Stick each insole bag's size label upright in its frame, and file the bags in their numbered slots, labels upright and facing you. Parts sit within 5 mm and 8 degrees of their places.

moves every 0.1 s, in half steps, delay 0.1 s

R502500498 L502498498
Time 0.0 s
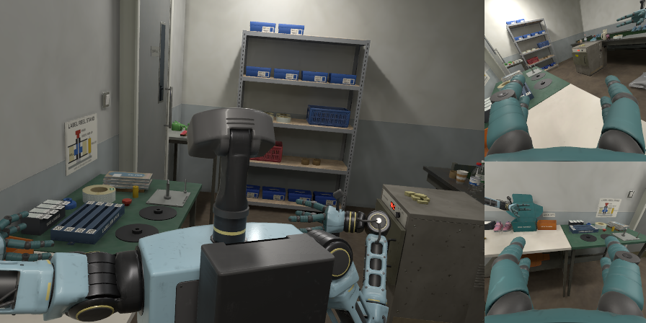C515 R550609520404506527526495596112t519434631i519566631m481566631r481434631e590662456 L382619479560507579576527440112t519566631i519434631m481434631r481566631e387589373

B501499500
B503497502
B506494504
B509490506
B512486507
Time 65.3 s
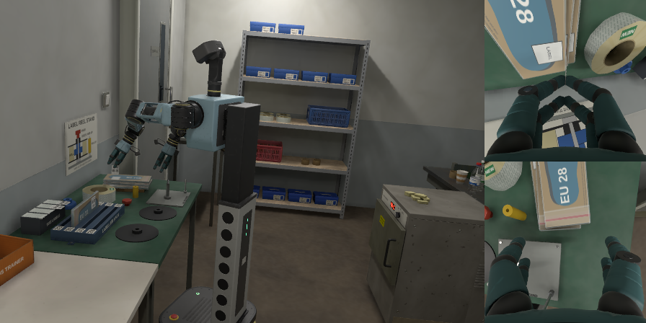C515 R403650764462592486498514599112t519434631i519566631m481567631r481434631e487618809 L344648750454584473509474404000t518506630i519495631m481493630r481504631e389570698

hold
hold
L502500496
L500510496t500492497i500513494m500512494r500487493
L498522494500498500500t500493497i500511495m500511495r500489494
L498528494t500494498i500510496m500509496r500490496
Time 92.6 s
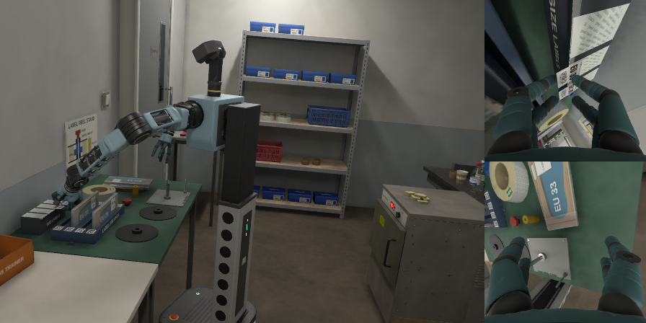C515 R399641774479589459514544589112t519434631i519566631m481566631r481434631e483617810 L331660635452572551418443504019t519517631i519482631m481481631r481519631e413569597

Lt500494500i500505500m500505500r500495500
L504494500t500494500i500505500m500505500r500495500
L506494500t500494500i500505500m500505500r500495500
Li500506500m500505500r500495500
Li500506500m500505500r500495500
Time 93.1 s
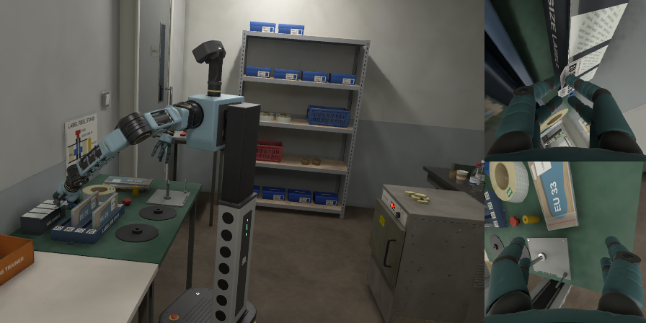C515 R399641774479589459514544589112t519434631i519566631m481566631r481434631e483617810 L331659635452572551418443504002t519507632i519489631m481489631r481511631e414569596

Li500506500m500505500r500495500
L502496502t500497499i500502499m500501500r500499500
L502494502t500493497i500508496m500505497r500494497
L502490502t500489495i500514493m500511494r500488494
L502484500t500487494i500518491m500515492r500485492
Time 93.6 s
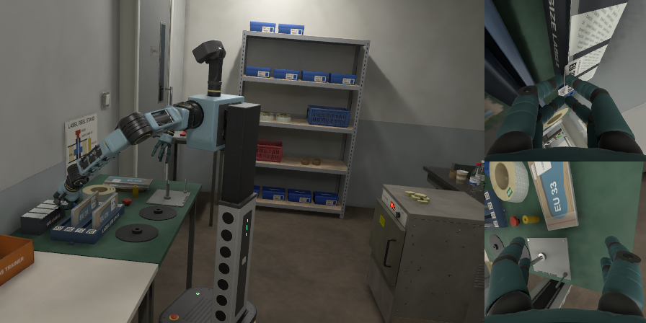C515 R399641774479589459514544589112t519434631i519566631m481566631r481434631e483617810 L331659635452572551418443504000t519506632i519492632m481493631r481507631e414569596

L502480500t500488494
L504476500i500518491r500486492
L504470502
L504460504500502502500
L503450508498506504500r500486493
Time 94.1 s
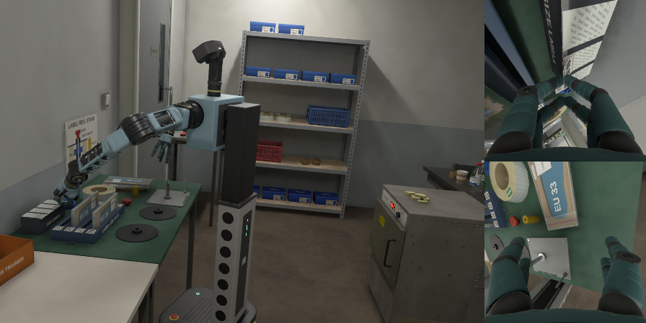C515 R399641774479589459514544589112t519434631i519566631m481566631r481434631e483617810 L331656636452572551418443504000t519504631i519492631m481494630r481505630e417569595

L509446519489514509500
L512448529479522516500
L517456543466534525500
L520466556457542531500
L519476566453550534500
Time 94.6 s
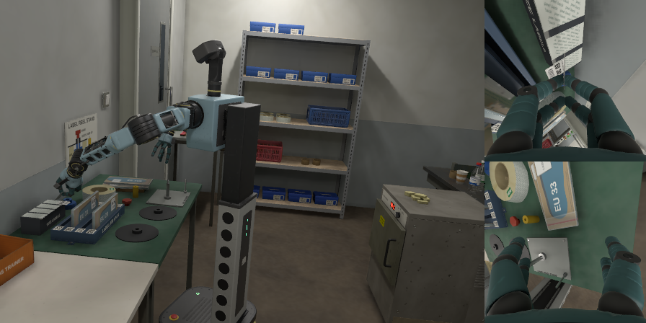C515 R399641774479589459514544589112t519434631i519566631m481566631r481434631e483617810 L332647639452573549422439515000t519504631i519493631m481494630r481505630e423568593

L519482570449554536500
L519486570449556536500
L518488572447558534500
L516492572447558532500
L514492571447558530500
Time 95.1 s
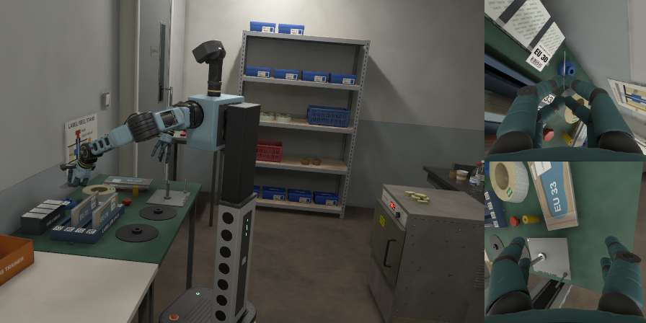C515 R399641775479589459514544589112t519434631i519566631m481566631r481434631e483617810 L336642653451577540456438564000t519504631i519493631m481494630r481505630e421567593

L514494571447558530500
L514494571448558528500
L515496569448560526500
L513496569446560524500
L513496569446560524500
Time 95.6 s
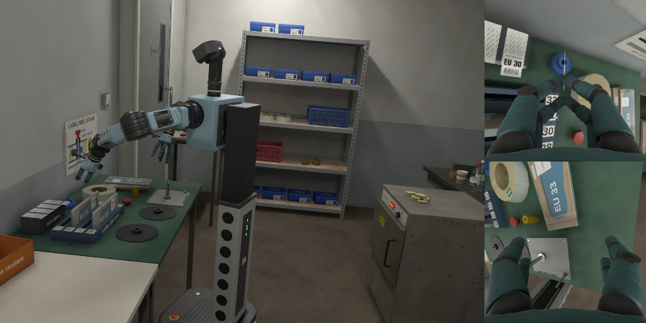C515 R399641775479589459514544589112t519434631i519566631m481566631r481434631e483617810 L339642667450580531500464593000t519504631i519493631m481494630r481505630e413567597

L510498571446560522500
L512498571446562520500
L512500571446562518500
L512500571447562516500
L510500571445562514500
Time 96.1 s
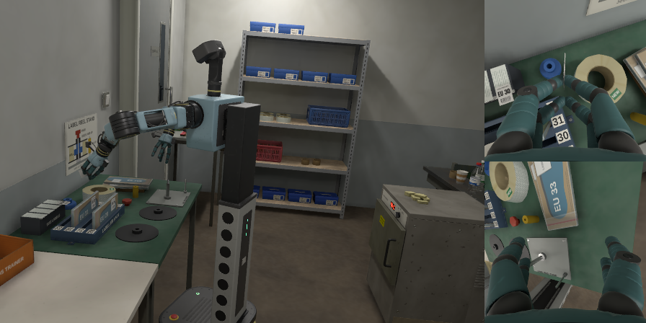C515 R399641775479589459514544589112t519434631i519566631m481566631r481434631e483617810 L340642681449583522544503590000t519504631i519493631m481494630r481505630e401569605

L511502569445562512500
L511502569445562512500
L511504569447564510500
L508504571447564508500e445490588
L508504571447564506500e448484594
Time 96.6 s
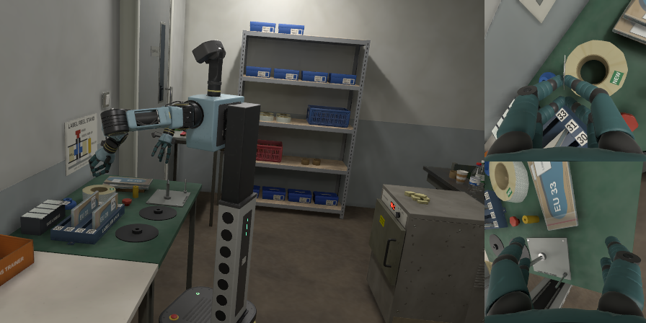C515 R399641775479589459514544589112t519434631i519566631m481566631r481434631e483617810 L342642695449585511575538554000t519504631i519493631m481494630r481505630e388569619

L508504571445564506500
L509504569446564504500
L508504571446564502500
L509506569448564500500
L506506571448564498500
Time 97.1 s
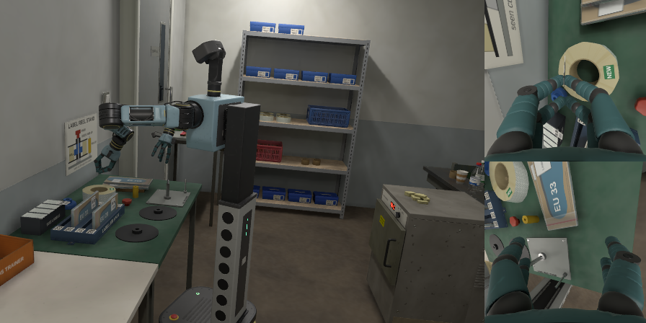C515 R399641775479589459514544589112t519434631i519566631m481566631r481434631e483617810 L343644710449586502586551498000t519504631i519493631m481494630r481505630e379566639

L507506569448564496500
L506508571446564494500e492488606
L507508569446564494500e500492606
L506508571448566492500e506496605
L506510571449566490500e512500603
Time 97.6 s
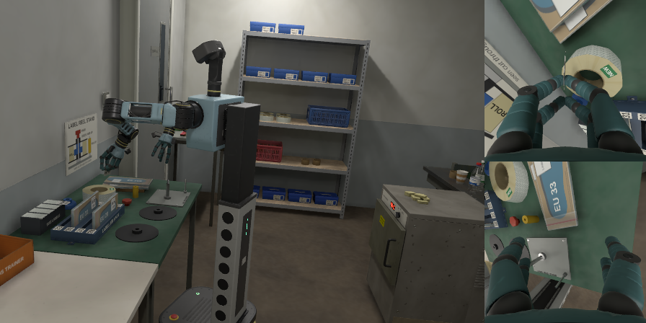C515 R400641775479589459514544589112t519434631i519566631m481566631r481434631e483617810 L344646724450586492574537443000t519504631i519493631m481494630r481505630e376565660

L507510569449566488500e518506600
L507510569449564488500
L505510569449564486500
L505510567451562484500
L503512562453560484500t500490495i500518490
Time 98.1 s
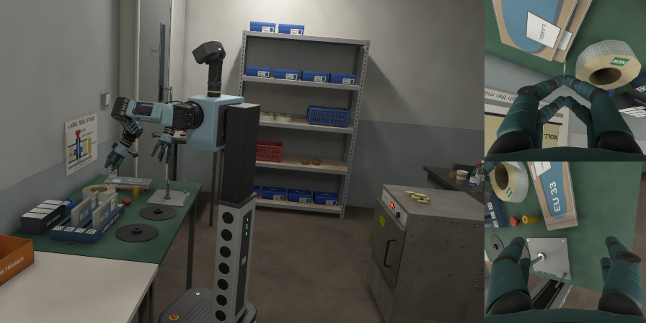C515 R400641775479589459514544589112t519434631i519566631m481566631r481434631e483618810 L345648738451586482540504409000t519504631i519493631m481494630r481505630e380566680

L504510552461552485500
L503508540469540488500
L504504524481526492500
hold
hold
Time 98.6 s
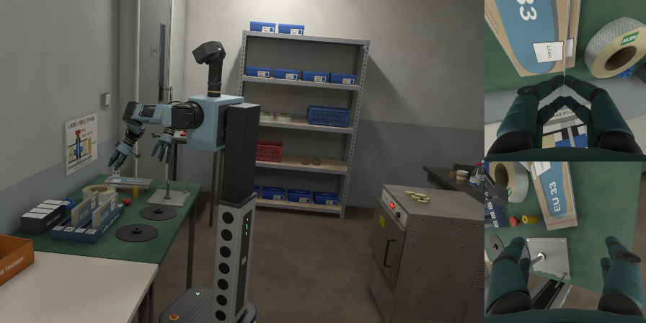C515 R400641775479589459514544589112t519434631i519566631m481566631r481434631e483618810 L345650749453585475507475403000t519504631i519493631m481494630r481505630e387572695

hold
hold
L500498498
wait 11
L500500494
hold
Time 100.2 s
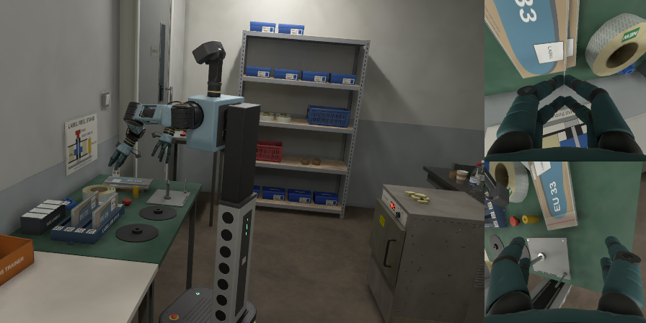C515 R400641775479589459514544589112t519434631i519566631m481566631r481434631e483618810 L345650750453584475505474404000t519504631i519493631m481494630r481505630e388572695

hold
L500498496
L500498496
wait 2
L501512492i500516492m500512494r500487494
L499524490502502500500t500492496i500514493m500510495r500489495
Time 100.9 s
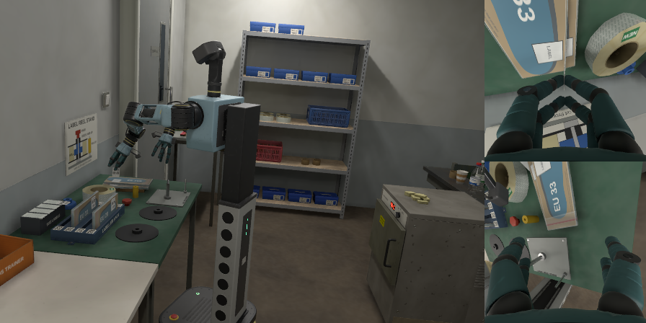C515 R400641775479589459514544589112t519434631i519566631m481566631r481434631e483618810 L345650749453584475505474404000t519504631i519493631m481494630r481505630e388572695

L499530488t500493497i500513494m500509496r500491496
L499528490i500512494m500508496r500492496
L501522492500502500500t500494498i500511495m500507497
L500518496r500493497
L502514502502502500500i500510495m500506497
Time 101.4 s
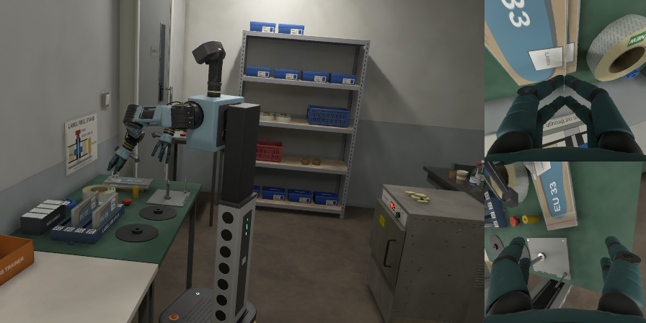C515 R400641775479589459514544589112t519434631i519566631m481566631r481434631e483618810 L344656748452585476504474403000t519504632i519493631m481494630r481506630e388575694

L501512508506500500500
L499510510516500501500t500494497r500494497
L499510508526500502500e485490481
L500510506532500503500e479484464
L502512504536500501500t500495498i500510496m500506498
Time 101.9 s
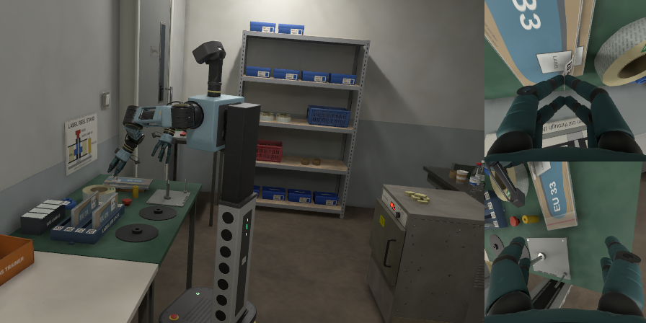C515 R400641775479589459514544589112t519434631i519566631m481566631r481434631e483618810 L344659750452586484504483401000t519504632i519492631m481494630r481506630e387576694

L502516504538500501500
L502518504538500501500
L502520500538500501500
L502520498534500501500
L502518498526502500500
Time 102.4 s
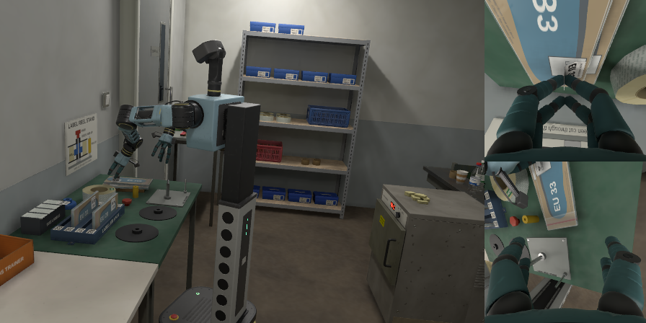C515 R400641775479589459514544589112t519434631i519566631m481566631r481434631e483617810 L344662752451587506504509400000t519504632i519492631m481494630r481506630e382574685

L502514500
L502512500
L502512500
L500512500
L500514500
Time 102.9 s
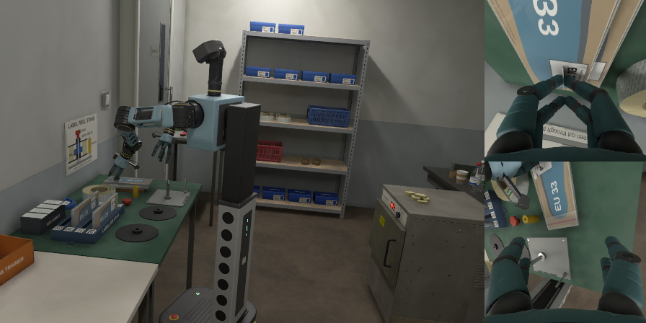C515 R400640775479589459514544589112t519434631i519566631m481566631r481434631e483617810 L344664752451586514503518402000t518503631i519491632m481494630r481506630e381576680

Lt501498499
hold
L500510498
hold
hold
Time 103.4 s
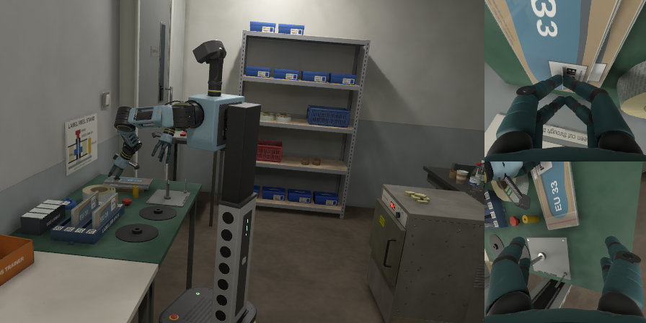C515 R400641775479589459514544589112t519434631i519566631m481566631r481434631e483617810 L344665752451586514503518402000t517502630i519490632m481494630r481506630e381576680

L500510494504500500500i499510496m500504498r500495498
L501512492510500501500t500499500i500503499m500501499r500498499
L500512494518500501500t500501500i500499500m500499500r500501500
L500510496520500502500t500504500i500497500m500497500r500503500
L500508500520500500500t500507501i500495500m500495500r500505500
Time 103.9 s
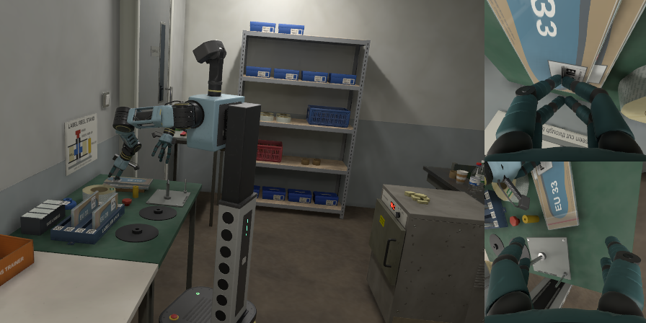C515 R400640775478589459514544589112t519434631i519566631m481566631r481434631e483617810 L344665752451585520503525403000t517501629i519488633m481492631r481507631e380576678

L500506504518500499500t501519502i500489499m500489500r500511500
L500502506514500501500t502522502i500489498
L501500508t503524503i500490497
L501498508t503526505i500489498r500504500
L501498508t502527507i500488500
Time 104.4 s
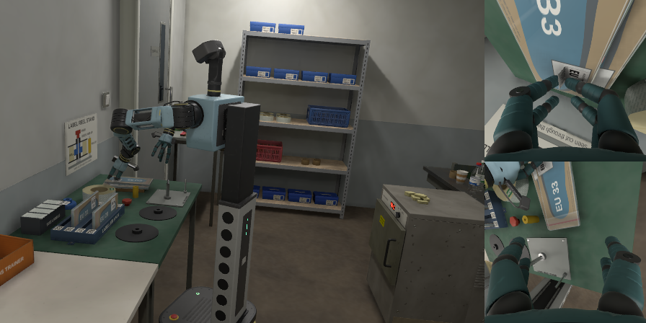C515 R399641775479589459514544589112t519434631i519566631m481566631r481434631e483617810 L344665753450582529503535406005t517508625i519486629m481482631r481517631e379578674

L502498504t502528507i500486501
Lt502529507i500485501
Lt501515506i500495501m500502499r500498499
Lt500501502i500510499m500507498r500493498
Lt500497501r500493498
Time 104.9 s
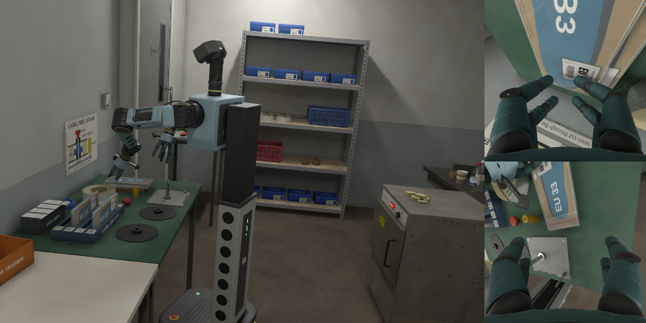C515 R400640775478589459514544589112t519434631i519566631m481566631r481434631e483617810 L345663755450582529503535406028t519519629i519475630m481481631r481518631e379577674

hold
L498506500m500502500
L500502500t500502502i500503500m500502500r500497500e501496510
L500496500t500502502m500502500e500492506
L500490500i500502500r500498500
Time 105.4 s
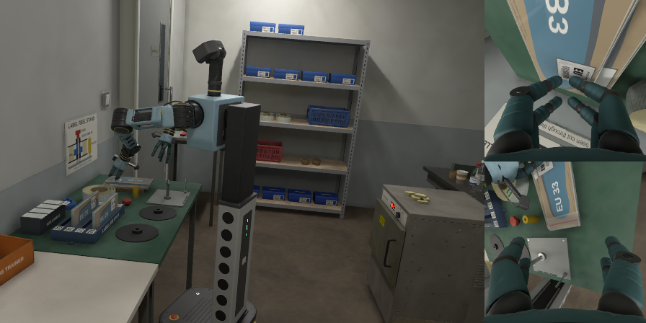C515 R400641775479589459514544589112t519434631i519566631m481566631r481434631e483617810 L344664754451582529503535406008t518513628i519489629m481488629r481511629e379577674

L500484500496500502500t500504502i500494502m500494502r500507502
L500478498490500501500t501505503r500507502
L501482492480500500500t500503502
L501492484468500499500t500501501
L502508480464498499500
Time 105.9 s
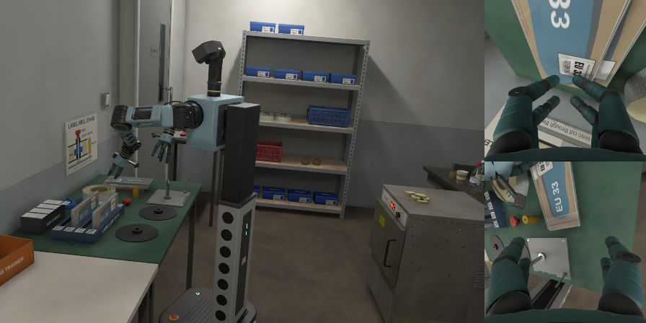C515 R399641775479589459514544589112t519434631i519566631m481566631r481434631e483617810 L344661754450583525503530405017t519518631i519484630m481484631r481516631e379574676

L503520482468498497500
L503524490472500498500
L502518496474500498500
L502510502472500500500
L502508504468500499500
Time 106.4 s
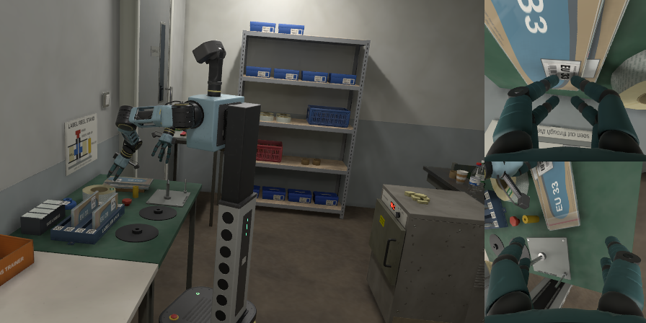C515 R400640775478589459514544589112t519434631i519566631m481566631r481434631e483617810 L344664751451587504503507400015t518515630i519483631m481483631r481517631e382575684

L502500504472500500500t501506501i500497500m500498500r500503500
L502492502t501507501i500496501
L501478492496498500500t500503500m500498500
L500460480510492499500i500495501r500501500e478464472
R493502491504498500500 L497446458520482496500t500500499m500498500r500502500
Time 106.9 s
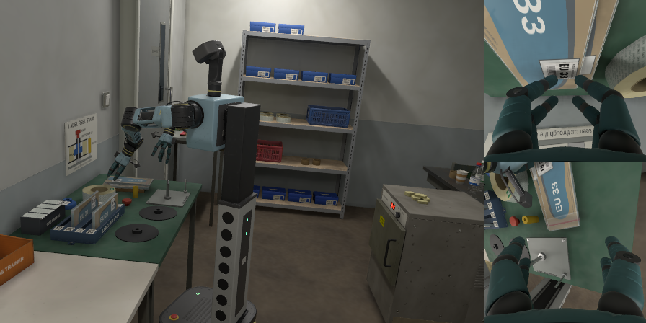C515 R400641775479589459514544589112t519434631i519566631m481566631r481434631e483617810 L344663752452587492504493400023t519521632i519482631m481481631r481519631e386577691

R475510484510496497500 L495440431531470490500t500501500
R446522472519492493500 L491442405539458487500t500501500
R419534458527488492500 L487446385543448483500
R398544448535484489500 L486452373546440480500e477464338
R384552441541482487500e351472430 L486454367544438475500i500501500e493470337
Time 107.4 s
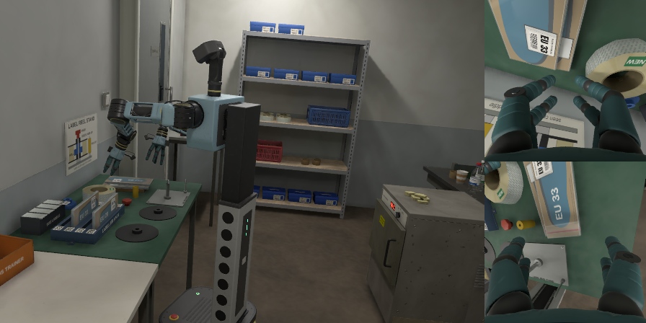C515 R391645771484593467511535593112t519434631i519566631m481566631r481434631e473617807 L343652736459591502529515405027t519521631i519478631m481479631r481521631e377567670

R380552438543480485500e346458414 L488454367542436473500
R382552439541480487500e352448398 L488454367540434471500
R394544446537482489500 L488454367539434469500
R413536457531486490500 L488454367537434467500
R442524471523490494500 L488456371533436466500
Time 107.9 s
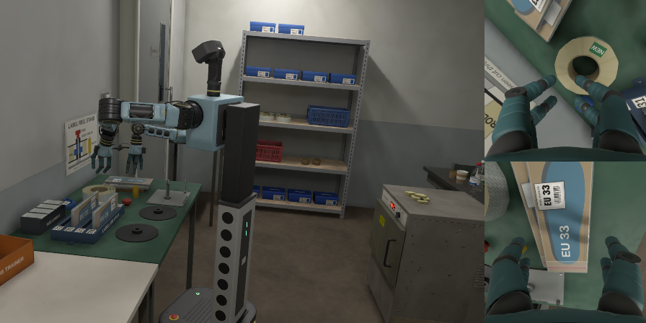C515 R367656759498600492500508600112t519434631i519566631m481566631r481434631e444609790 L340643709473595515570530435026t518521631i519479631m481479631r481521631e379562637

R469512486 L490458375529436466500
L493462389524444470500
L493468409520452473500
L497476438514468481500
L499486466507482489500
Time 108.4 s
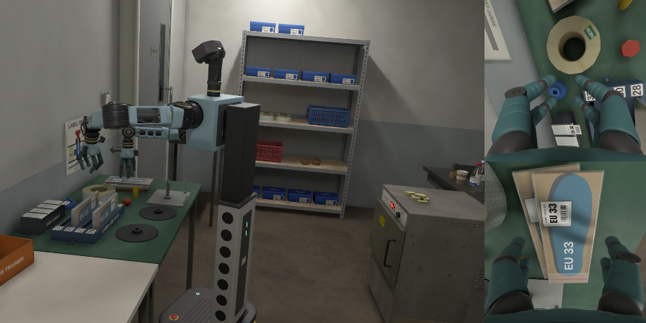C515 R361658757500600500497500600112t519434631i519566631m481566631r481434631e435602780 L338635686486596525594521474026t518521631i519479631m481479631r481521631e391563615

L499494486
hold
hold
R504498500 L504498500
hold
hold
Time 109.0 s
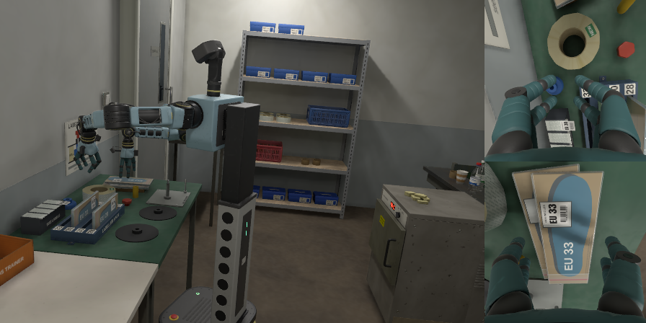C515 R361659757500600500497500600112t519434631i519566631m481566631r481434631e435602780 L337634683488596526596518479026t518521631i519479631m481479631r481521631e393563612

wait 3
L504498504
hold
L504498504
hold
hold
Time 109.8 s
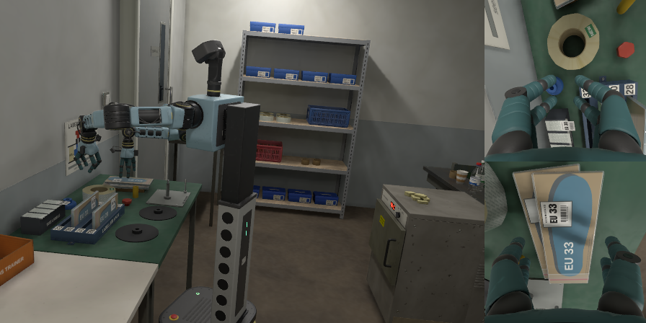C515 R361658757500600500497500600112t519434631i519566631m481566631r481434631e435602780 L338634683488596526596518479026t518521631i519479631m481479631r481521631e393563612

hold
R522504504500498500500 L502500496500510506500t500502500i500498500m500498500r500502500
R540512507 L503502492499522512500
R559524511e536530547 L503504484497540518500m500498500
R563532513500498500500 L504506480494554524500
R553540510 L500508474492564527500i500499500
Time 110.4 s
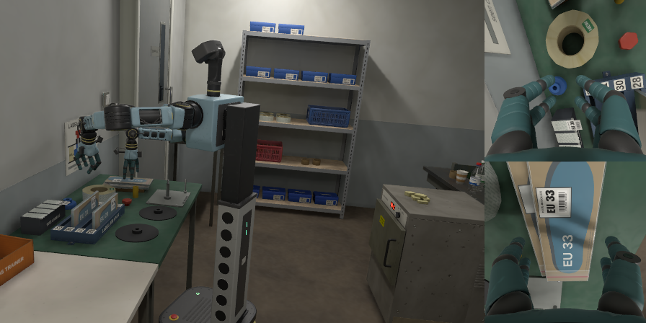C515 R367661758500600500496500600112t519434631i519566631m481566631r481434631e438605784 L337634682485595527591524466029t518523631i519478631m481477631r481523631e394564611

R536542507 L500510470492568531500
R518536503 L499510468489570533500e522502476
R508528503t500505500i500495500m500495500r500505500 L499510468489572533500e524502476
R504518500 L498510470487572535500e522502480
R502510500t500505500i500495500m500495500 L500510470485572535500
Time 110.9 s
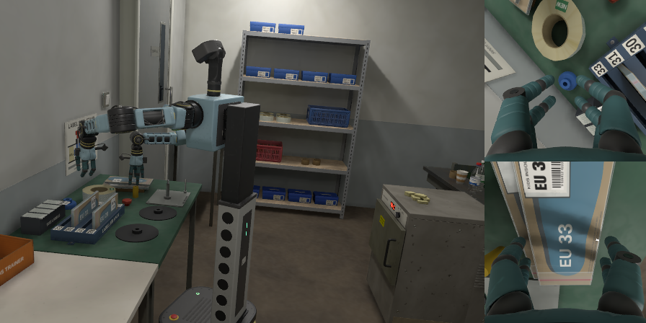C515 R372668759500600500496500600112t519436631i519564631m481564631r481436632e443609789 L337637676478593530557537427030t518523631i519477631m481477631r481523631e399565606

R502504500t500505500i500495500m500495500r500504500 L502510470483572535500
Rt500505500i500495500m500495500r500504500 L500510470483570535500
Rt500503500i500495500m500495500 L500510470483570537500
Ri500497501m500497501r500502501 L500510470481570537500
Rt500505501i500492502m500492502r500507502 L500510470479568538500
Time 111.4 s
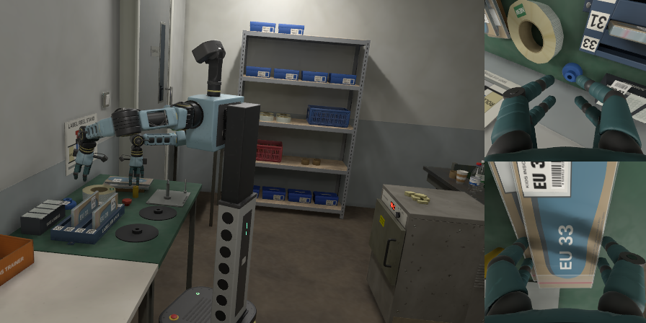C515 R372669759500600500496500600102t519441631i519559631m481559631r481440631e443609788 L336639669471590533504535407030t518523631i519477631m481477631r481523631e405566602

Rt500506502r500508502 L501510468479568538500
R504490502 L500510470477568538500
R504480502 L499508468477568538500
R512462505496502502500 L500510470475566538500
R523446508490506505500 L500510470475566538500
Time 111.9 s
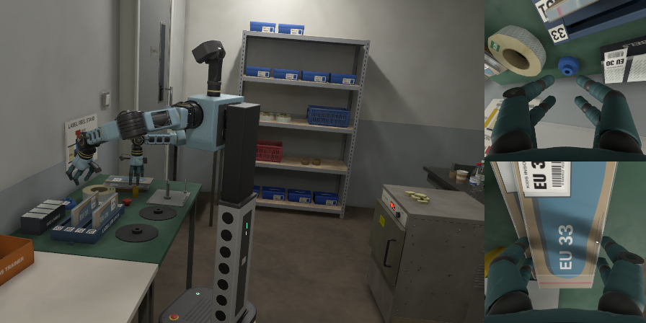C515 R372668759500600500496500600100t519442631i519558631m481558631r481441632e443609789 L335641663464587535457518412030t518523631i519477631m481477631r481523631e410567598

R547430518477514510500 L500510470473566540500
R568422525467520513500 L500508470471564540500
R594420533455526516500e622536584 L500508470471564542500
R609420539444530520500e652534580 L500508470469562542500
R619422541438534519500e673526574 L501510468469562542500
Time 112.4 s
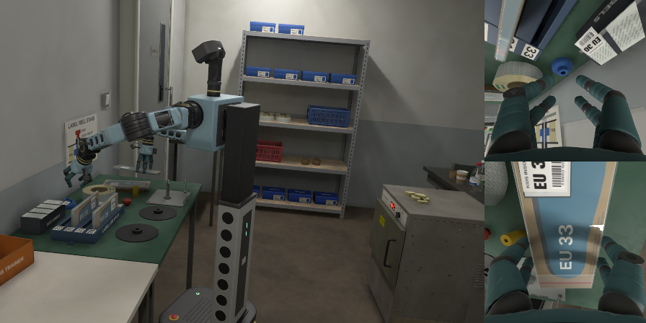C515 R383653762490598480507521598100t519442631i519558631m481558631r481441632e456612801 L334644657457582537419482445030t518523631i519477631m481477631r481523631e415567596

R623422544436534517500e683506565 L501510468469562542500
R619426541437530513500e681490550 L500510470467560540500
R611432537439526511500e672476534 L500510470469554538500
R594442529447522508500e643472517 L500508476473546532500
R574454524458516505500 L499506482478536526500
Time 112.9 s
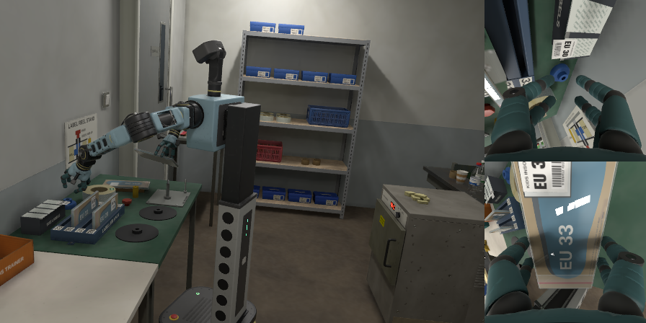C515 R406638770471578445522561576100t519442631i519558631m481558631r481441632e492614814 L334646650450577539414451488030t518523631i519477631m481477631r481523631e419567594

R545470516474510502500 L499504488487522517500
R523486508486504501500
hold
hold
hold
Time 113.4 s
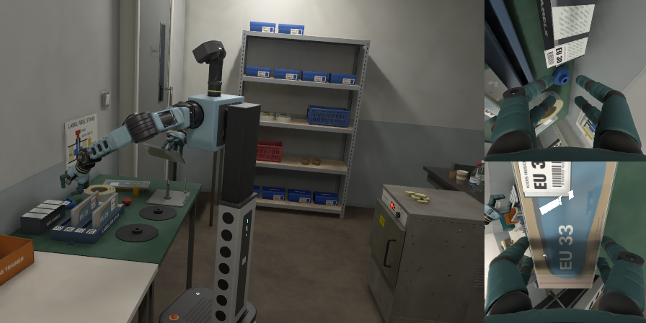C515 R414633772466569436525572565100t519442631i519558631m481558631r481441632e507611814 L333647648448576540418442503030t518523631i519477631m481477631r481523631e420567594

hold
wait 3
L500514500
L500530500498502500500
L498548500
L496556500
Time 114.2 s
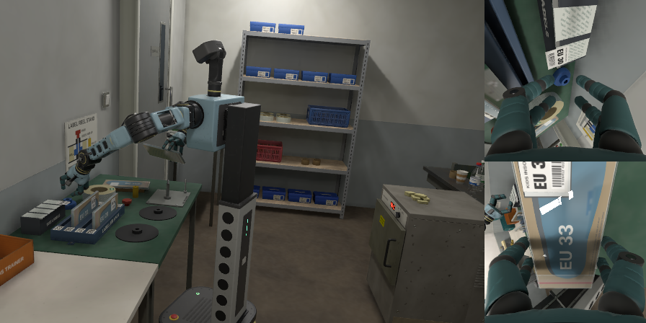C515 R414633772466569436525572564100t519442631i519558631m481558631r481441632e507611814 L333649648448576540418442503030t518523631i519477631m481477631r481523631e419568594

L494554500
L496546500
L496532500
L496520500t500495500i500505500m500505500r500495500
hold
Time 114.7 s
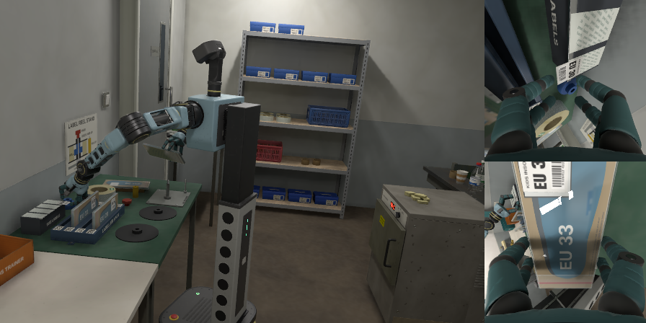C515 R414633772466569436525572564100t519442631i519558631m481558631r481441632e507611814 L332658648449576540418443504030t518523631i519477631m481477631r481523631e412569597

L498502502t500495500i500505500m500505500r500495500
L500496500t500495500i500505500m500505500r500495500
L500494500t500495500i500505500m500505500r500495500
L502492500t500495500i500505500m500505500r500495500
Lt500495500i500505500m500505500r500495500
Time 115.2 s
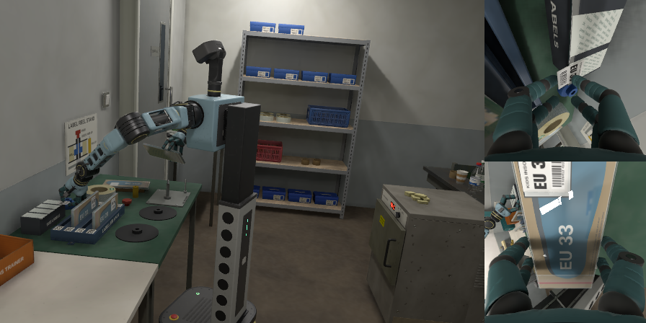C515 R414633772466569436525572564100t519442631i519558631m481558631r481441632e507611814 L331660648449576540418443504018t518516631i519483631m481483631r481517631e411569598

L504494500t500495500i500505500m500505500r500495500
L504494500t500495500i500505500m500505500r500495500
Lt500495500i500505500m500505500r500495500
Lt500495500i500505500m500505500r500495500
Lt500496500i500505500m500505500r500495500
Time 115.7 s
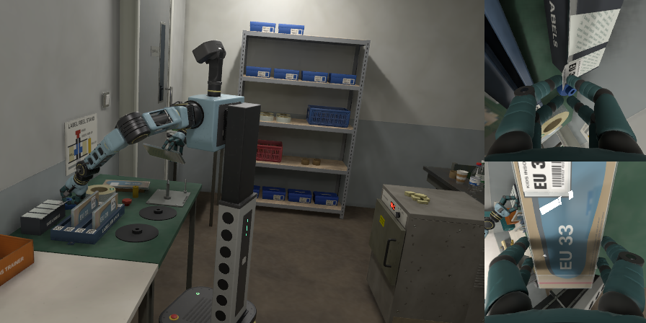C515 R414633772466569436525572564100t519442631i519558631m481558631r481441632e507611814 L331659648449576540418443504003t518509631i519490631m481490631r481510631e412569597

Lt500498499i500504499m500503499r500497499
L504494500t500494497i500509496m500508496r500492496
L502490500t500490494i500515491m500514492r500486492
L502484500i500516491m500515492r500485492
L502480500t500489495i500517491m500515492
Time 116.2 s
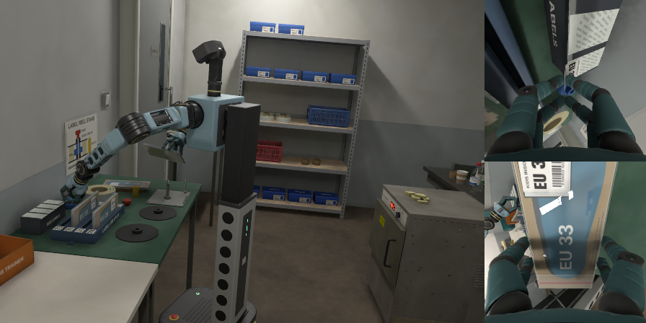C515 R414633772466569436525572564100t519442631i519558631m481558631r481441632e507611814 L332659648449576540418443504000t518506631i519493631m481494631r481506630e412569597

L502478500i500516492
L502474502t500490496
L504464504500498500500
L505454510500496498500
L510450531503486492500
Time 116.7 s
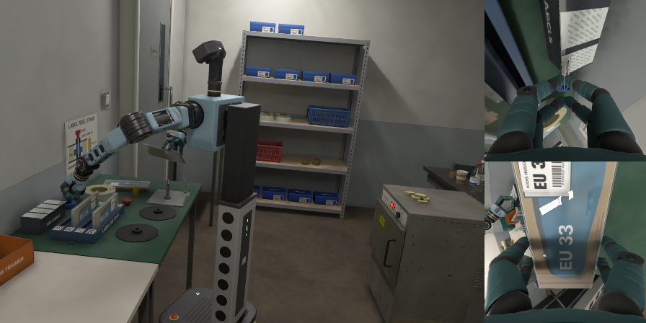C515 R414633772466569436525572564100t519442631i519558631m481558631r481441632e507611814 L332654648449576540418443504000t518504630i519493631m481495630r481506630e415568596

L516452555503476486500
L521462588506460480500
L523472614506446476500
L524484632508434475500
L523492642508426477500e390504576
